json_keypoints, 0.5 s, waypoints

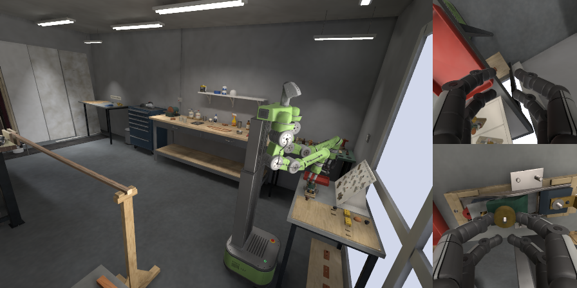R 319 148 62, -14 2 -99, -11 -99 0, 26, tips 18 -21 147, 18 21 146, -18 11 144, -18 -12 144. L 441 476 97, 0 0 -100, 54 84 -1, 26, tips 18 21 146, 18 -21 147, -18 -21 147, -18 21 147. Base. Camera 278 -1433 766, -44 84 -32, 87 49 8
{"right": {"points": [336.4, 145.8, 180.5, 321.6, 170.6, 61.8, 316.7, 125.0, 61.7], "thumb": [18.2, -20.6, 147.0], "index": [18.4, 21.3, 146.1], "middle": [-18.4, 11.1, 143.8], "ring": [-18.4, -11.7, 143.5]}, "left": {"points": [441.4, 476.4, 217.0, 453.4, 495.0, 96.9, 428.6, 456.8, 97.1], "thumb": [18.4, 21.0, 146.3], "index": [18.4, -20.6, 146.7], "middle": [-18.4, -20.6, 146.7], "ring": [-18.4, 20.6, 146.7]}, "base": [0.0, 0.0, 0.000]}

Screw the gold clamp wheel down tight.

{"right": {"points": [336.8, 144.6, 180.7, 340.3, 167.5, 62.0, 314.4, 151.0, 62.0], "thumb": [18.4, -12.8, 144.6], "index": [18.4, 13.1, 143.6], "middle": [-18.4, 10.8, 143.7], "ring": [-18.4, -11.4, 143.4]}, "left": {"points": [441.5, 476.0, 217.0, 453.5, 494.7, 96.9, 428.6, 456.6, 97.1], "thumb": [18.4, 21.1, 146.3], "index": [18.4, -21.0, 146.8], "middle": [-18.4, -21.0, 146.8], "ring": [-18.4, 20.9, 146.8]}, "base": [-0.1, 0.0, 0.000]}
